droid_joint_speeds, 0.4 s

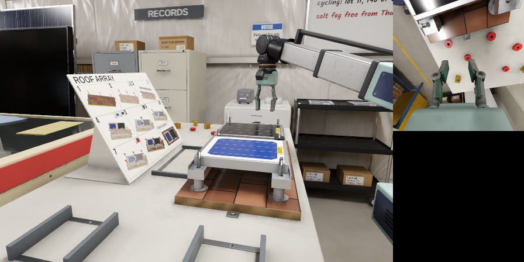R joints -39 106 135 136 0 -106 55, 597 443 1016, 0 0 -100, 27 96 0, 44. Torso joints 557. Base. Camera -477 494 1157, 96 19 -22, 20 -98 0

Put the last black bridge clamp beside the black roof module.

[0.15, -0.07, 0.097, 0.097, -0.01, 0.05, 0.01, 0.55, 0.000, 0.000, 0.000, 0.000]
